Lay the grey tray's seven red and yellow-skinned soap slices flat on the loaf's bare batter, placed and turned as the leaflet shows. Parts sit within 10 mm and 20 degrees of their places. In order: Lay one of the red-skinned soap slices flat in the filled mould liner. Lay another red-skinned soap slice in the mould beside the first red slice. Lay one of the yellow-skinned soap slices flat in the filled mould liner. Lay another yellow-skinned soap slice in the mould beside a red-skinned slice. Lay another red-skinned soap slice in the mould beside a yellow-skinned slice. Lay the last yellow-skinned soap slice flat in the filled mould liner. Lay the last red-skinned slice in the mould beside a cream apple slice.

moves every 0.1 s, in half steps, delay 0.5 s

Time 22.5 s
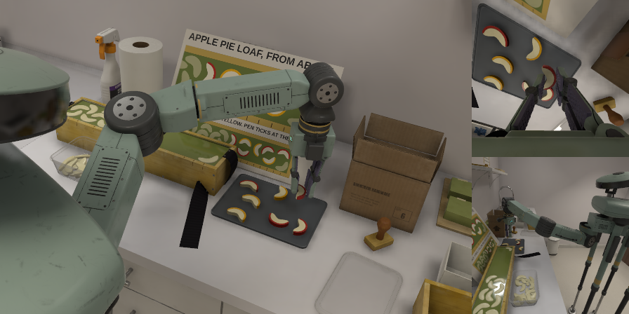C535 R548666461500600500600500505020e462621439

R385490570500440500500
R384502572500440500500e424502494
R391506568500442500500e435506494
R405514558500454500500
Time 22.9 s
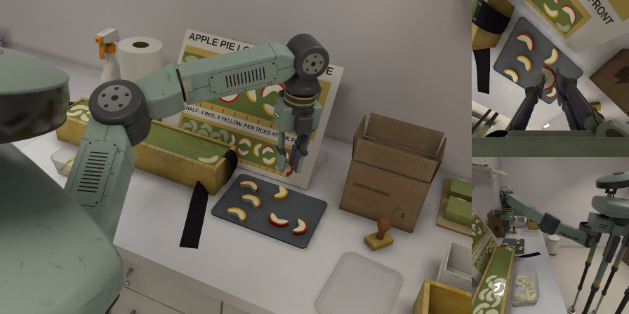C535 R537654467500600500596500529020e456615438

R423522548500470502500
R455530528500486502500
R484532510
R499524502
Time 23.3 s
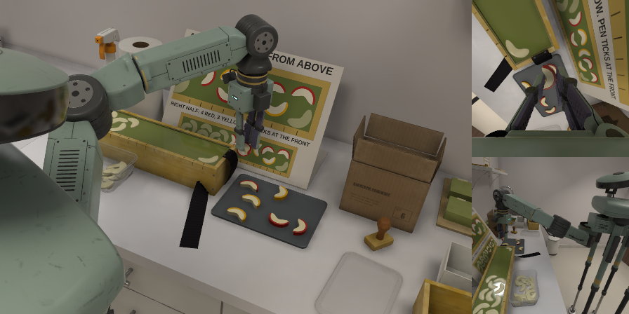C535 R514652482501600500575499567020e440613436

R500516500500500500510
R500508500500500500509
hold
hold
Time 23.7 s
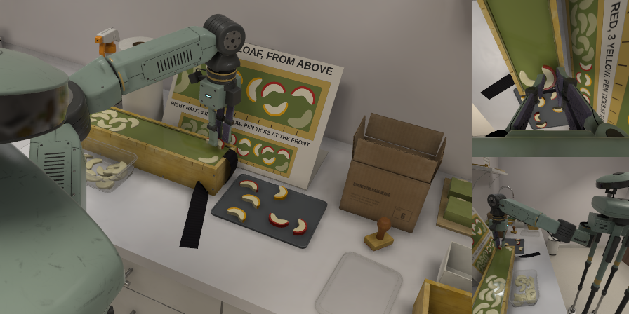C535 R500657490501600500560500580020e431615435

hold
hold
R502486500
R505472497
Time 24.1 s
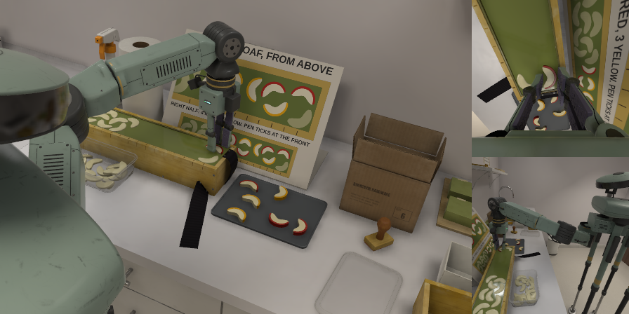C535 R500660490500600500560500580029e430617436

R528464481500496500500
R554466462500492500503
R583478443500488500500
R596494437500486500500
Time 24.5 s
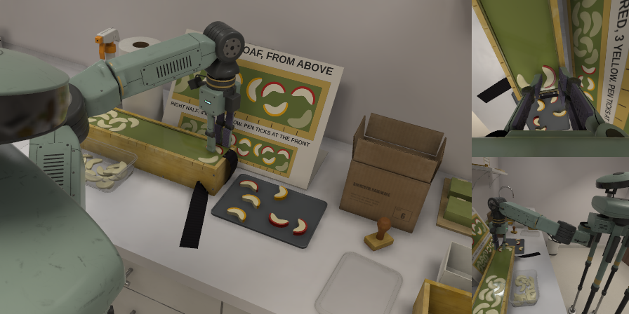C535 R500660490500600500560500580029e430617436

R580522456498486500500
R549546482498488500500
R519568502500492498500
R503574505500496498500
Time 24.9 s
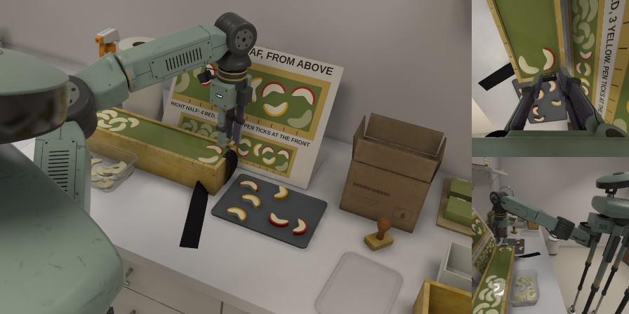C535 R508653485500600500557499582030e434613435

R499562502
R498540500
R498518500
R498506500
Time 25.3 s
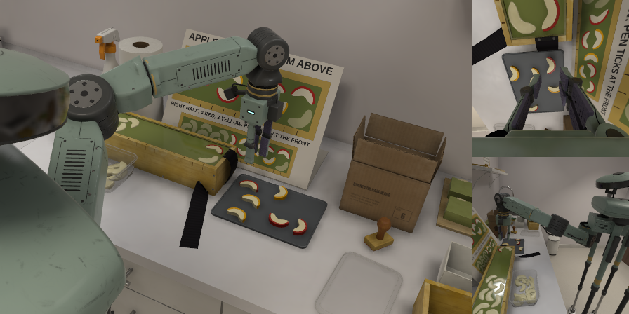C535 R522659477500600500549500587032e443613436

hold
hold
R500512500
R500522502
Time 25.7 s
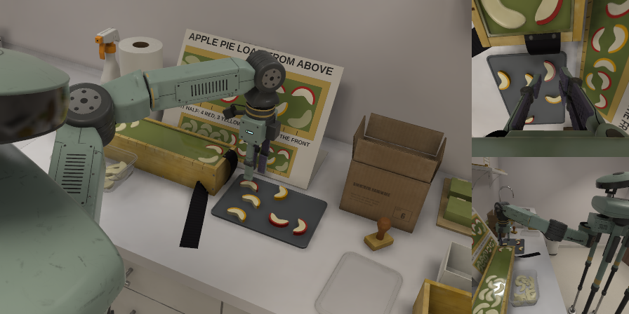C535 R522670478500600500549500587032e441618438

R500530502
R500528502
R500522500
R500514500
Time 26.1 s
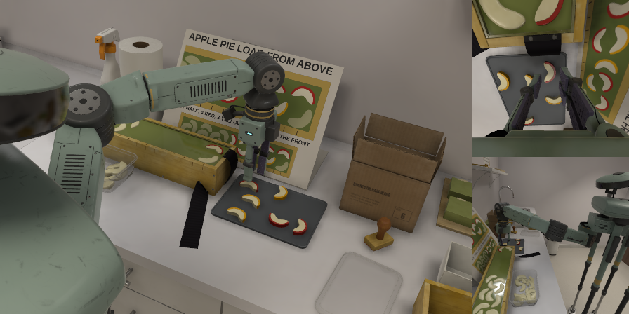C535 R522670478500600500549500587032e441619438

hold
hold
R500500500500500500483
hold
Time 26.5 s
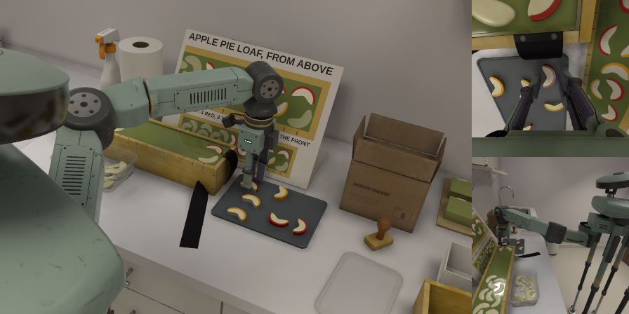C535 R522676478500600500549500587032e440621439

hold
hold
hold
hold
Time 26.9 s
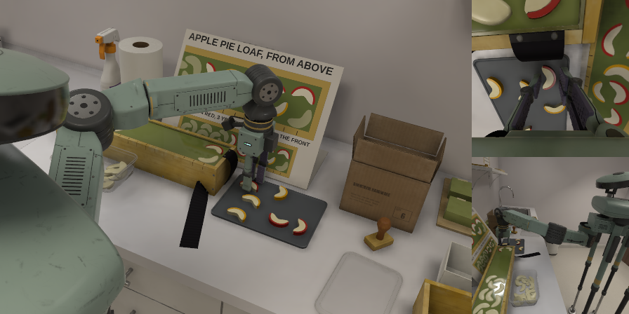C535 R522677478500600500549500587032e440622440

R500498500
R500490500
R500480500
R500464500
